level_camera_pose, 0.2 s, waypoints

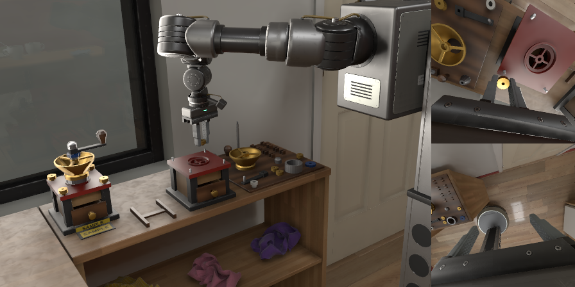R 531 306 1769, 0 100 0, 85 0 52, 110. L -71 525 1456, 0 100 0, -73 0 -69, 24. Base. Camera 674, -2 35 94, 100 5 0
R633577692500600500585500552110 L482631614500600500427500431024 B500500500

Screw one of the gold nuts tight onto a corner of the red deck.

L484632612500600500427500431001
